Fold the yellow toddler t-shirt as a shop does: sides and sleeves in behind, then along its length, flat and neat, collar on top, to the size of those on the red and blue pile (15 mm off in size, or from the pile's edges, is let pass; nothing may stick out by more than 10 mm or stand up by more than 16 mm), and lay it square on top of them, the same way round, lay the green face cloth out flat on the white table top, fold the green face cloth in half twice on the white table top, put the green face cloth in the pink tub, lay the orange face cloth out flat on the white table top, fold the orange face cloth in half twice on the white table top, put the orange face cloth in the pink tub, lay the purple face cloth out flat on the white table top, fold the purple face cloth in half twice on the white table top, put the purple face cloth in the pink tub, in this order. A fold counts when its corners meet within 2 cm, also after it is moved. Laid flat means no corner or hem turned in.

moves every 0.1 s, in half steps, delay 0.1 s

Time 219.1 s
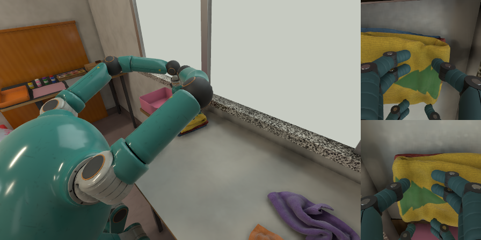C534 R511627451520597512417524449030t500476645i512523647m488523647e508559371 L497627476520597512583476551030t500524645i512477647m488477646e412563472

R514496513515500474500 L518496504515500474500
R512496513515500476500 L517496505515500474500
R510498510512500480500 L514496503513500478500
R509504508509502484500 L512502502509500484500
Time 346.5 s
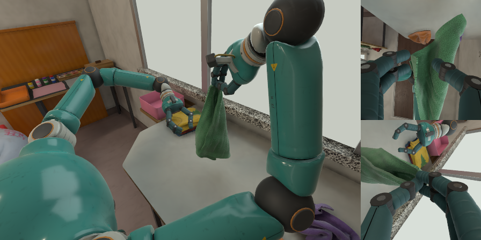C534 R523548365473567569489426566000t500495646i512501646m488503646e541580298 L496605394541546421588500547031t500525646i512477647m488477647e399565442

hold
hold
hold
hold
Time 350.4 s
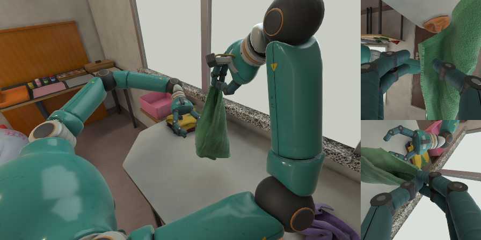C534 R523548365473567569489426566000t500495646i512501646m488503646e541580298 L502601382523536410597500525031t500525646i512477647m488477647e415569439

L507496487496506497500e515504495
R500500500
L500498500500500500500
hold
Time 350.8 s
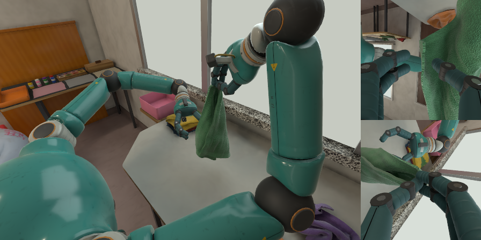C534 R523548365473567569489426566000t500495646i512501646m488503646e541580298 L503600379519534408598500520031t500525646i512477647m488477647e419569438

L500500500
L501502496
L502504490t500499500i500501500m500501500
L503506486
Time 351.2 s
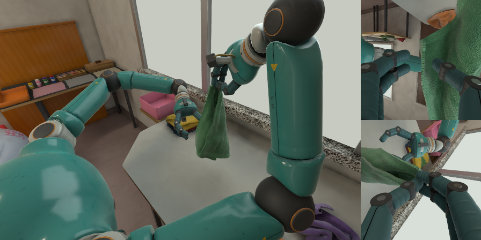C534 R523549365473567569489426566000t500495646i512501646m488503646e541580298 L504600378519534408598500520031t500525646i512477647m488477647e419569438

L503508484
L506508481t500499500i500501500m500501500
L506508479
L504508478t500495499i500504499m500504499
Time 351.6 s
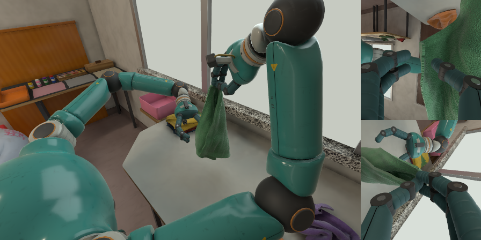C534 R523549365473567569489426566000t500495646i512501646m488503646e541580298 L504602375519534408598500520029t500524646i512477647m488478647e421570437

L504510478t500497500i500503500m500503500
L504510478t500496499i500504499m500503499
L506508481t500499500i500502500m500501500
L506506481t500497499i500503499m500502499
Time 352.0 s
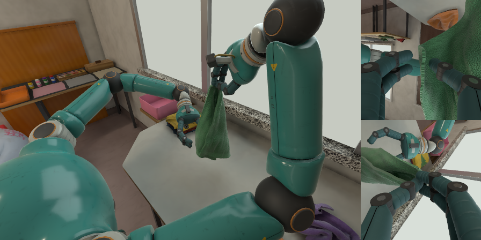C534 R523549365473567569489426566000t500495646i512501646m488503646e541580298 L506604370519534408598500520022t500520645i512481647m488480646e422571437

L504506482t500501500i500499500m500499500
L503506484t500497500i500502500m500502500
L502506488t500501501i500500501m500501501
Lt500497499i500502499m500502499
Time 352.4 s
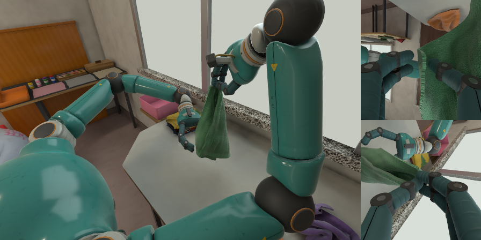C534 R523548365473567569489426566000t500495646i512501646m488503646e541580298 L507605366519534408598500520020t500519645i512482646m488481646e424571436

L500500498t500501500i500499500m500500501
hold
Lt500502501i500499501m500499501
Lt500497501i500503501m500504500
Li500504500m500506499
Lt500495500i500505500m500506500
